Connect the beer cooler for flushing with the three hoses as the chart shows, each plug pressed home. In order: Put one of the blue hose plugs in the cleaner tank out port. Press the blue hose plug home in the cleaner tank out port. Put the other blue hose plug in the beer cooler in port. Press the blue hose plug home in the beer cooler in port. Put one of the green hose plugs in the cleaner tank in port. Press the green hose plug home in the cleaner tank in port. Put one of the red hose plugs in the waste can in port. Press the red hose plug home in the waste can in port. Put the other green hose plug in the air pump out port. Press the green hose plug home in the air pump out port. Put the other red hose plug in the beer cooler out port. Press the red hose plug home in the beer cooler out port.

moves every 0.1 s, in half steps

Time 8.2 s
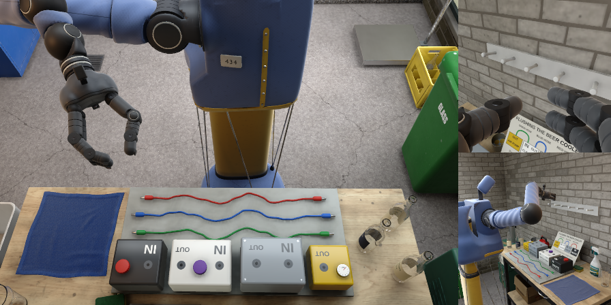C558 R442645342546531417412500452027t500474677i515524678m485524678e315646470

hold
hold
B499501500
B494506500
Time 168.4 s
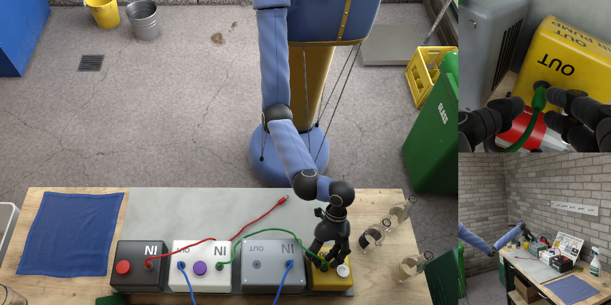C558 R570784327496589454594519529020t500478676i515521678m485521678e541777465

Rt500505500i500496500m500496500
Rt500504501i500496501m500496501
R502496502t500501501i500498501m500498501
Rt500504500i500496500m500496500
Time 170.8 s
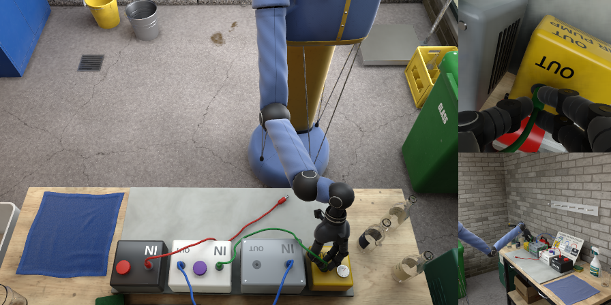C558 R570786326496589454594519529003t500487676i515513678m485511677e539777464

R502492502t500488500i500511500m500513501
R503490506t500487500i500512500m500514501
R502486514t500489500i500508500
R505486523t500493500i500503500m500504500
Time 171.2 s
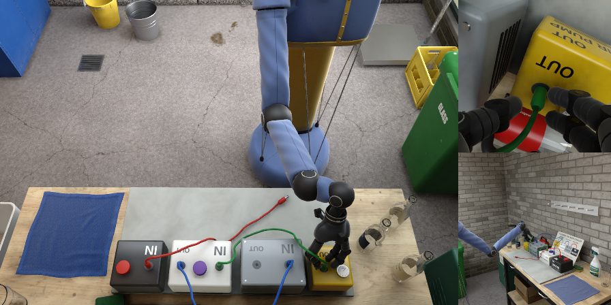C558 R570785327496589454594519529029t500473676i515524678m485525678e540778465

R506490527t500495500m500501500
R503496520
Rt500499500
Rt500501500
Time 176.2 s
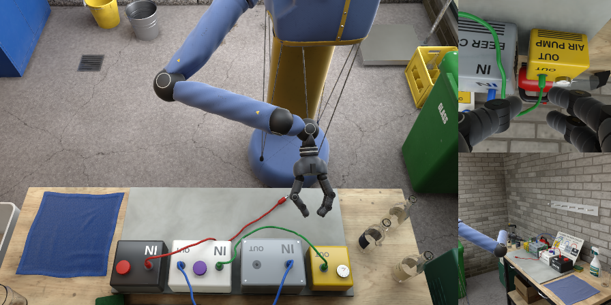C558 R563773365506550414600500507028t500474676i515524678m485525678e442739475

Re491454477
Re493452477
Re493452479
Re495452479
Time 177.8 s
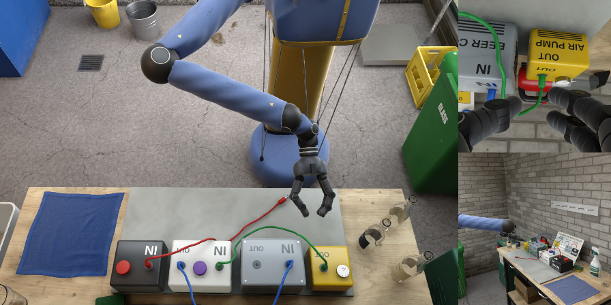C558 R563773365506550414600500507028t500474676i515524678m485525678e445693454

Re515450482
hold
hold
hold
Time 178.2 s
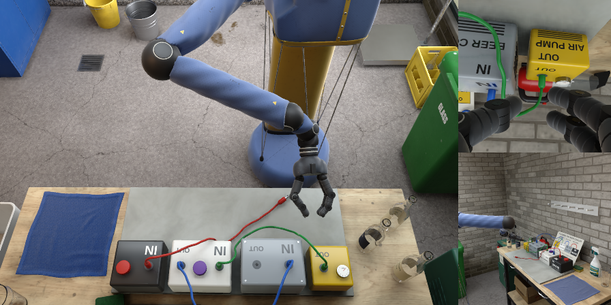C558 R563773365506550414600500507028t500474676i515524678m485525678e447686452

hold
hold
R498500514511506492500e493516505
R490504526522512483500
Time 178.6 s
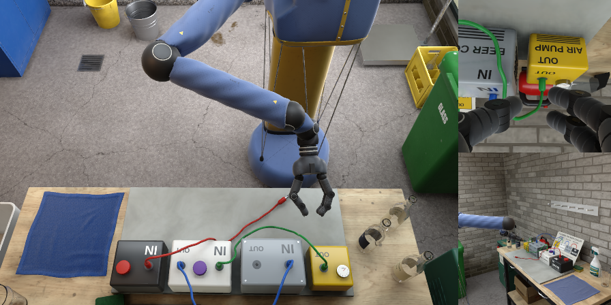C558 R562773367506555417600495504028t500474676i515524678m485525678e446688452

R482504531525514480500
R480508529526516482500
R482508527528518482500
R483510525528518484500
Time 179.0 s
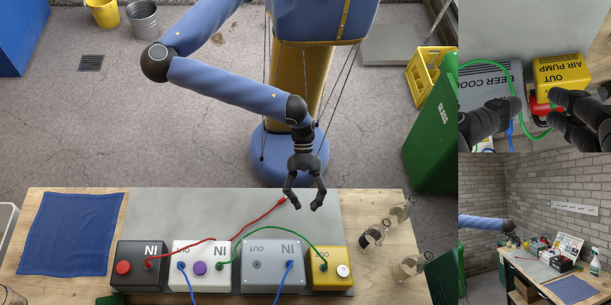C558 R557776373506569428598481490028t500474676i515524678m485525678e444691454

R481512525526520486500
R481514525528520486500
R483514525528520486500
R481514523526522486500e496490501
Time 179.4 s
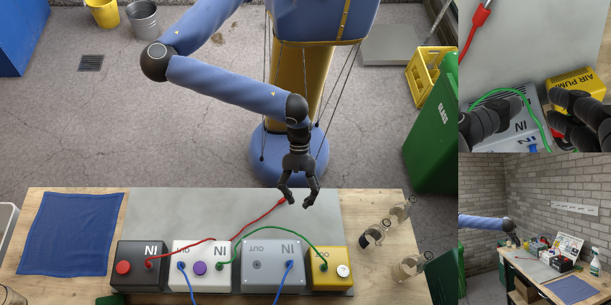C558 R553780378505581442592474471028t500474676i515524678m485525678e444691454

R483516521527522488500
R483516521527522490500
R485518520527524490500
R485522520527524490500e504490497
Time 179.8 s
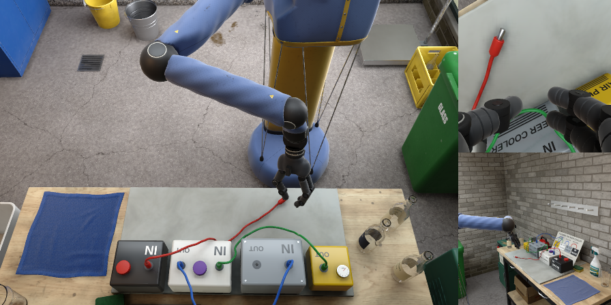C558 R548785383504591459583474450028t500474676i515524678m485525678e445689453

R485522518527524492500e509470491
R486522516525524494500e512464486
R488526516525524494500e510474488
R486524514525524494500e513486490
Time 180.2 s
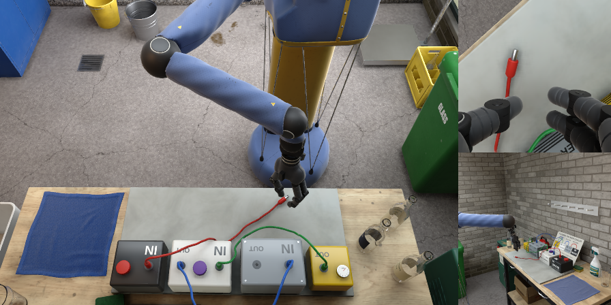C558 R545791386503597476571481432028t500474676i515524678m485525678e447683451

R488526514526524496500e520488485
R490528512526524498500e525486480
R493530509524524498500e527492480
R493534509520522499500e527498480
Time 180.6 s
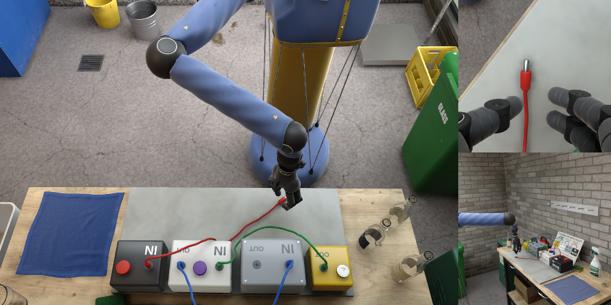C558 R542799389502600494557494418028t500474676i515524678m485525678e452680447

R497534507512514500500e522496485
R499532504e511506492
R499518504e504508497
hold
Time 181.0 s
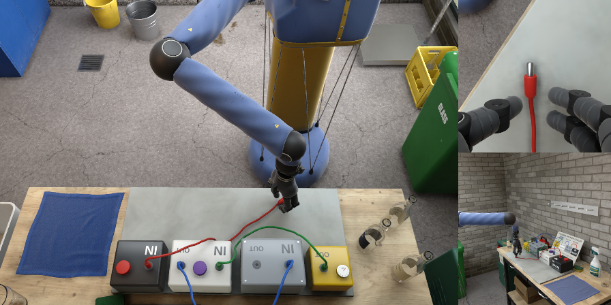C558 R541805390501600498553498415028t500474676i515524678m485525678e455680445

hold
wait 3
R502498502
hold
hold
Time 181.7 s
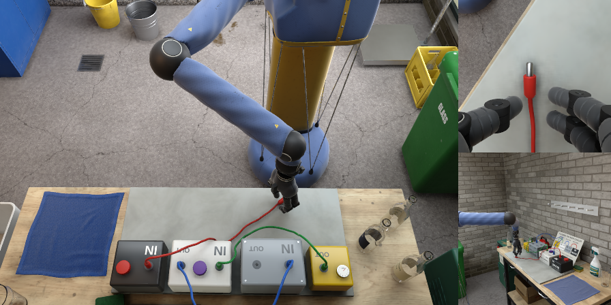C558 R541805389501600497553497415028t500474676i515524678m485525678e455680445

hold
R503498504502498500500
R503500508502494498500
R505502509501494496500
R506502511503494495500
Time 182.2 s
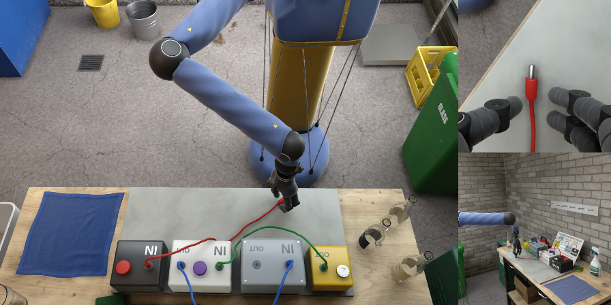C558 R542805390503600499556497417028t500474676i515524678m485525678e454680446

R506500511504492497500
R505502509502494498500
R503506508
R501508504
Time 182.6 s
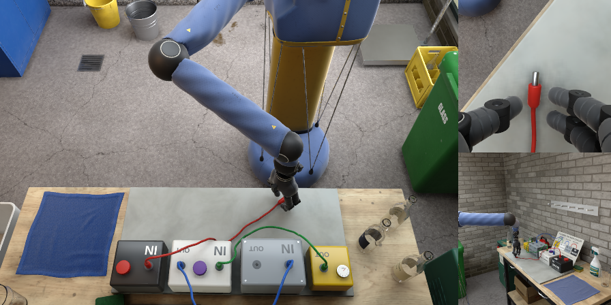C558 R543807392505600501559498419028t500474676i515524678m485525678e454681446

R502508502
R502508502500498500500
R503508504
R503508504500500500500
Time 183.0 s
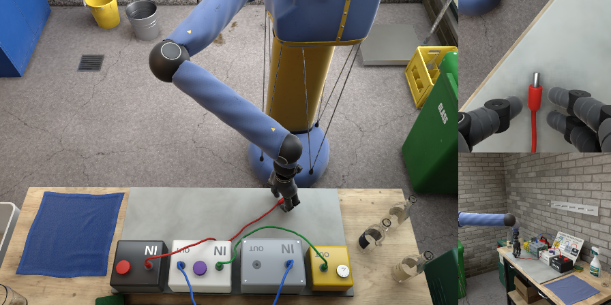C558 R543809392505600501560498420028t500474676i515524678m485525678e454683446

R502508502
R502506502
R502504502
R500502502
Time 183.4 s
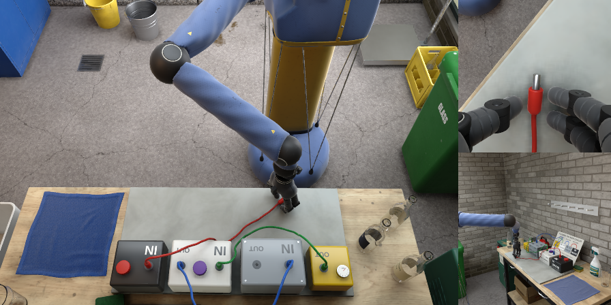C558 R543811392505600501559498420028t500474676i515524678m485525678e454684446

R500502502
R500502502
R500504502
R502496502
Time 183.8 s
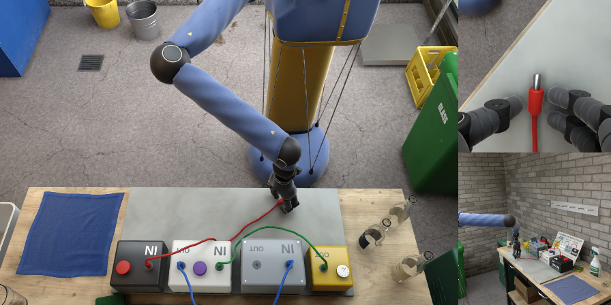C558 R542812392505600501559498420028t500475676i515524678m485525678e454685446

hold
hold
hold
hold
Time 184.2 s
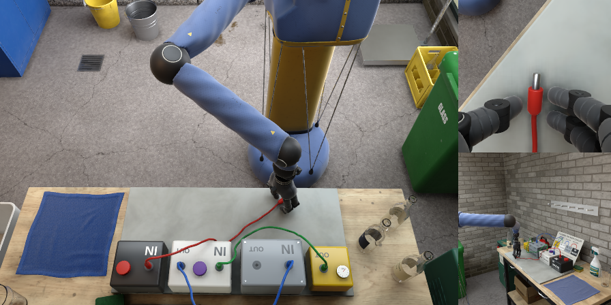C558 R542812392505600501559498420028t500474676i515524678m485525678e454685446

hold
R502498502
R502500502t500504500i500496500m500496500
Ri500495500m500495500
Rt500505500i500495500m500495500
Rt500505500i500495500m500495500
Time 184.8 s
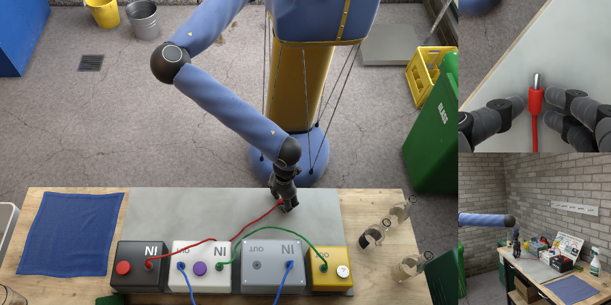C558 R542812392505600501559498420022t500477677i515520678m485521678e454685446

Rt500505500i500495500m500495500
Rt500506500i500495500m500495500
Rt500506500i500495500m500495500
Rt500506500i500495500m500495500
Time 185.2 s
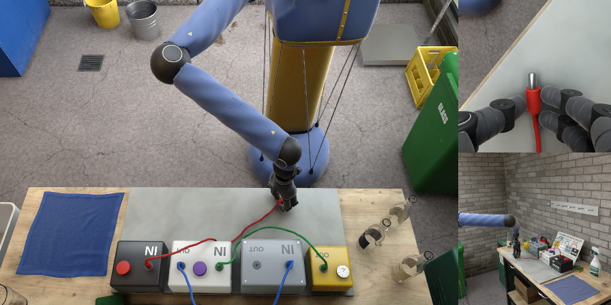C558 R542812392505600501559498419014t500480677i515516678m485515678e454684446

Rt500501499i500500499m500495500
Rm500494500
Ri500501499m500494499
Rt500508498i500495499m500496498
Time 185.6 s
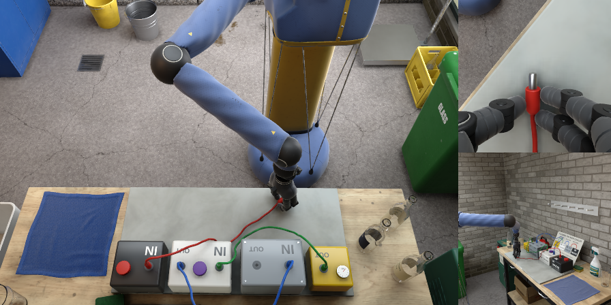C558 R542812392505600501559498419013t500478677i515516678m485511679e455685446

Rt500518494i500488496m500491495
Rt500526489i500482493m500485492
Rt500526488i500481492m500482492
R502494502
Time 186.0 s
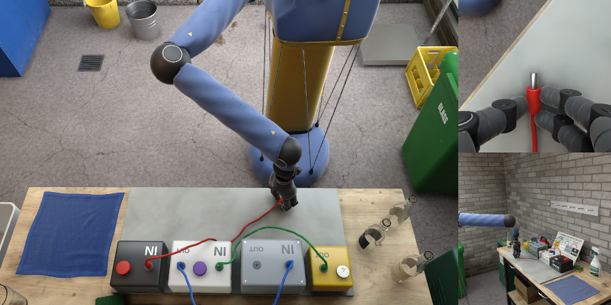C558 R542812392505600501559498420008t500482677i515515678m485511678e454685446

R502488502
R502480502t500522490i500482493m500484493
R502478502t500517493i500486495m500488495
R503484504
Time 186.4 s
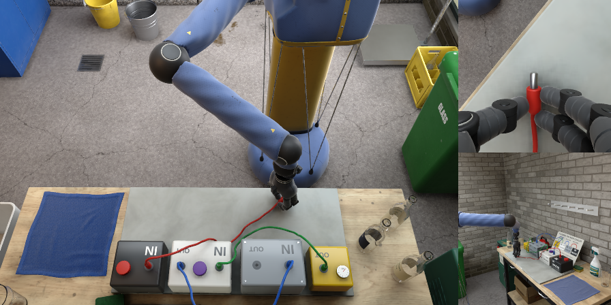C558 R542809392505600501559498420008t500482676i515515678m485511678e454683446

Rm500488494
hold
hold
hold
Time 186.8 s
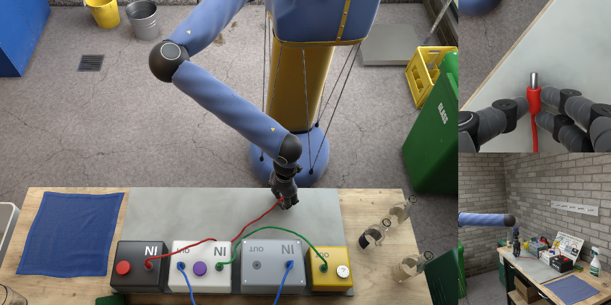C558 R543808392505600501559498420009t500482676i515515678m485511678e454683446

R500482500490490501500t500520491i500483493m500485493
R496468501482480503500t500524489i500481492m500482492
R492454499478476503500
R489448496478476503500i500480491
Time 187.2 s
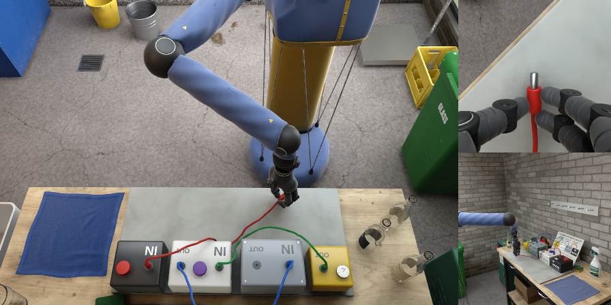C558 R541803391504599491569490428008t500483676i515515678m485511678e449679449

R486442488479478505500e473466520
R485440484479478505500e475464520
R483434478477476507500e471464524
R480432475477476507500
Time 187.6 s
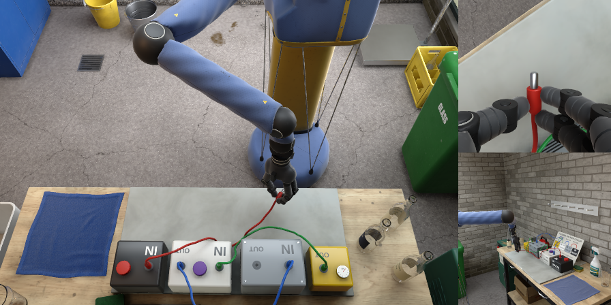C558 R537790387503597475581482444008t500483676i515515678m485511678e443671454

R477432467479478509500
R474434461479480511500
R473436453477478511500
R472440448477478511500e474480526
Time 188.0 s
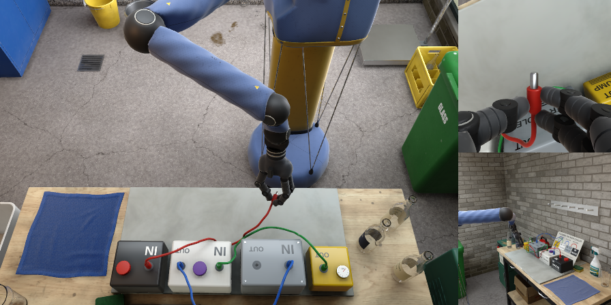C558 R532778379502592462589481459008t500483676i515515678m485511678e437665460

R471446442477480511500e479484521
R473452437478480513500e483488519
R472464433478480515500t500525488i500479491m500481491e486500514
R471466429478480515500e488502512
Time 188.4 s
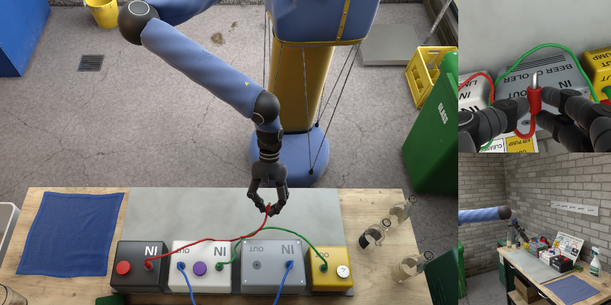C558 R525766363501584446597485479008t500483676i515515678m485511678e434662463

R475476427478482515500e491508507
R474484423476482518500t500528485i500476489m500478489e495510505
R478494422476482518500t500531483i500474488m500476488e498516500
R483500426478484517500t500533482i500473487m500475487e501524496
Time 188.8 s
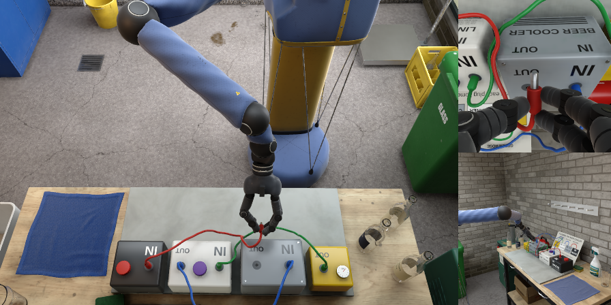C558 R519763345500575434600495494007t500483676i515515678m485511678e434663463

R488508429485490510500t500532482e510522486
R490514433e517518481
R495518440e521522479
R496518448e521522479
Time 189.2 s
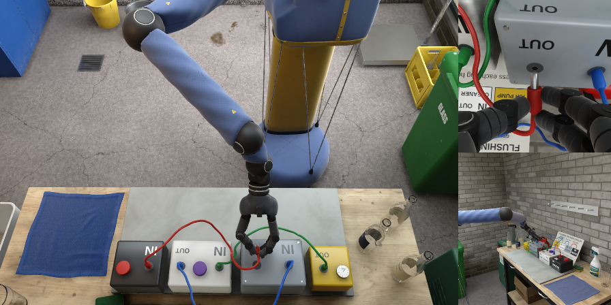C558 R516766330499571430600500499007t500484676i515515678m485511678e438666459

R500518460e520518483
R500516470498500500500e518516483
R501512478t500530484i500474488m500476488
R502506484t500525488i500478491m500480491
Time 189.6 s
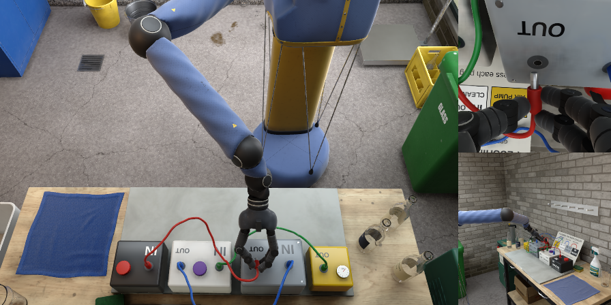C558 R515770322499571429600500499007t500484676i515515678m485511678e442668455

R503502493t500523489i500480491m500482491
hold
hold
hold
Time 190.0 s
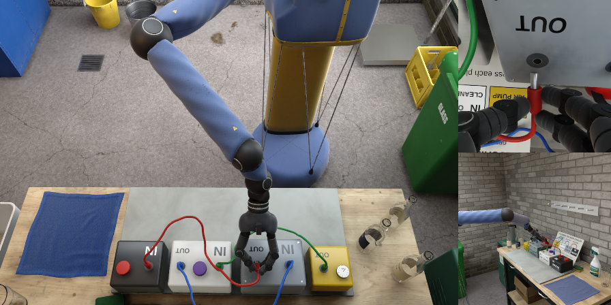C558 R516771321499571429600500499007t500484676i515516679m485511678e443669455

hold
hold
hold
hold
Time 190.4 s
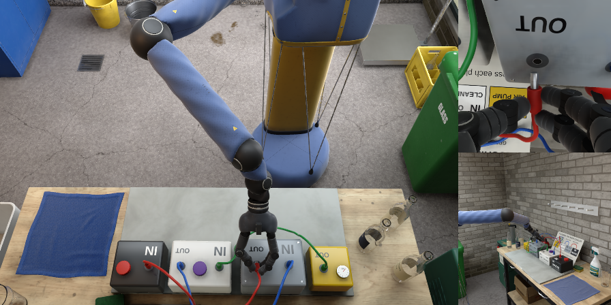C558 R516771321499571429600500499007t500484676i515516679m485511678e443669455

hold
hold
hold
hold
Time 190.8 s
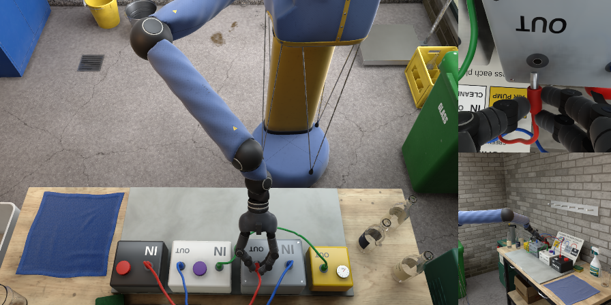C558 R516771321499571429600500499007t500484676i515516679m485511678e443669455

R503498506484500498500
R503500510469502496500
R500504516465504497500t500524488i500478490m500481491e470538527
R502500514463504497500t500527486i500476489m500478489
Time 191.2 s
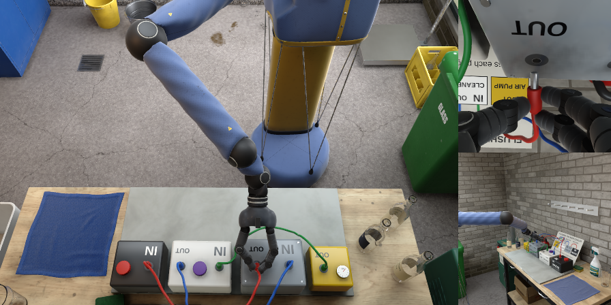C558 R516771322499555417600497497007t500484676i515515679m485511678e438674459

R506502513463502495500t500530484i500473487m500476488
R504506514463502495500t500532482i500472486m500475487
R502506514463502495500e495552507
R502504512463500495500e501562504
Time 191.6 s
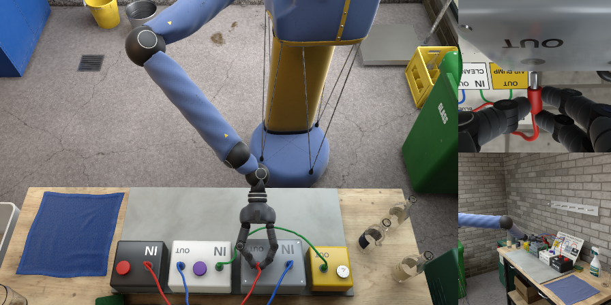C558 R516772324499533405600493497006t500484675i515516679m485511678e435682462

R500506514463500495500e508578499
R500508514463500495500e518586495
R500510514461500496500e529594490
R500508514461502498500e535600491
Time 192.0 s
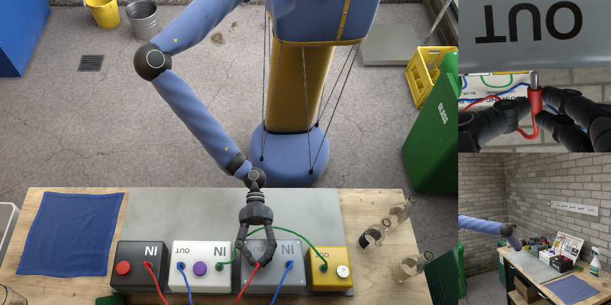C558 R516774326500508400599489499006t500485675i515516679m485511678e437698462

R500508514471502498500e529578494
R501508508
R503508504
R505510503
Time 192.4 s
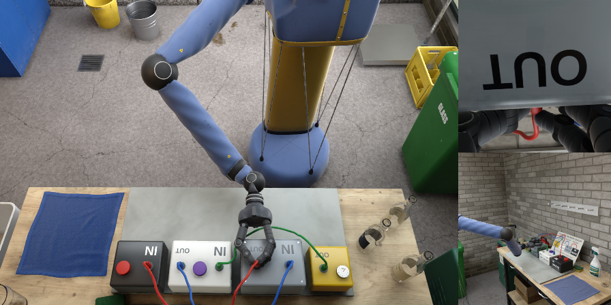C558 R515776327499499400599488499006t500485675i515516679m485511678e441708461

R505508503
R502508502
R502514502
R502516502
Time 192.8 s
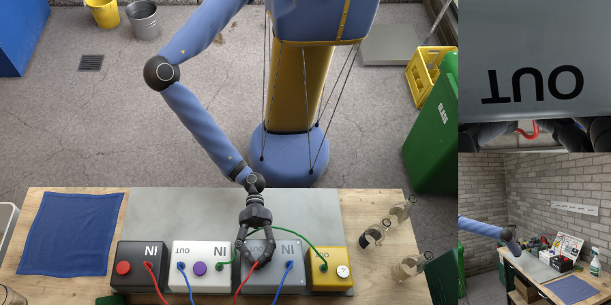C558 R516777327499498400599488499006t500485675i515516679m485511678e442710460

R502516502
hold
hold
hold
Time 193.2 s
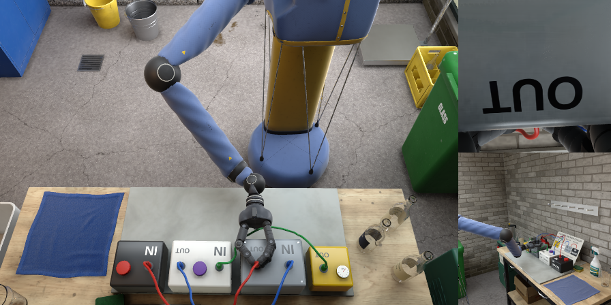C558 R516778327499498400599488499006t500485675i515516679m485511678e442711460

hold
R504498501t500531483
R506492501t500525487i500478489m500481490
R506490501t500509495i500492495m500495496
Rt500495501i500504499m500508500
